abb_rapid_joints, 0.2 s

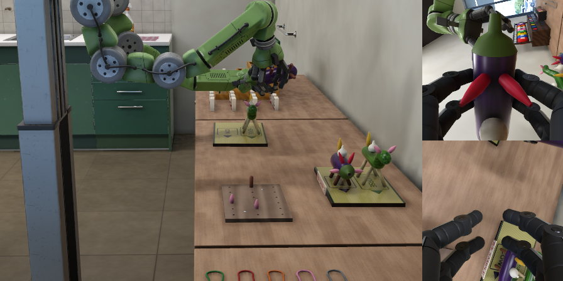R joints -2 14 57 57 149 144 114, 610 -76 294, 21 42 -88, 87 33 36, 23, tips 18 -19 146, 18 20 146, -18 19 146, -18 -18 146. L joints 16 18 27 42 141 -114 -66, 619 97 290, 23 -94 23, 23 -18 -96, 39, tips 19 28 146, 18 -27 146, -18 -28 145, -18 31 146. Torso joints 780. Base. Camera 357 -1936 646, 3 96 -27, 100 -3 0
T_ROB_R: MoveAbsJ [-2.1,13.6,57.3,56.6,148.9,144.2,113.8], vmax, fine, tool0;
T_ROB_R: g_MoveTo 22.8;
T_ROB_R: Set_thumb [18.1,-18.9,146.4];
T_ROB_R: Set_index [18.4,19.9,146.5];
T_ROB_R: Set_middle [-18.4,18.6,146.0];
T_ROB_R: Set_ring [-18.4,-18.2,146.1];
T_ROB_L: MoveAbsJ [16.0,17.7,26.8,41.7,140.7,-113.7,-66.2], vmax, fine, tool0;
T_ROB_L: g_MoveTo 38.8;
T_ROB_L: Set_thumb [19.0,28.1,146.4];
T_ROB_L: Set_index [18.4,-26.7,146.1];
T_ROB_L: Set_middle [-18.4,-28.2,145.4];
T_ROB_L: Set_ring [-18.4,30.6,146.4];
Set_torso [779.7];
Set_base [0.0,0.0,0.0];

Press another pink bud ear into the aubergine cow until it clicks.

T_ROB_R: MoveAbsJ [1.7,9.0,60.3,55.0,143.5,146.7,105.4], vmax, fine, tool0;
T_ROB_R: g_MoveTo 22.3;
T_ROB_R: Set_thumb [18.0,-19.5,146.6];
T_ROB_R: Set_index [18.4,19.9,146.3];
T_ROB_R: Set_middle [-18.4,17.9,146.1];
T_ROB_R: Set_ring [-18.4,-18.4,146.1];
T_ROB_L: MoveAbsJ [16.0,17.6,26.8,41.7,140.6,-113.7,-66.2], vmax, fine, tool0;
T_ROB_L: g_MoveTo 24.0;
T_ROB_L: Set_thumb [18.9,3.5,137.7];
T_ROB_L: Set_index [17.4,4.8,134.1];
T_ROB_L: Set_middle [-19.4,5.8,131.0];
T_ROB_L: Set_ring [-19.4,-5.2,132.5];
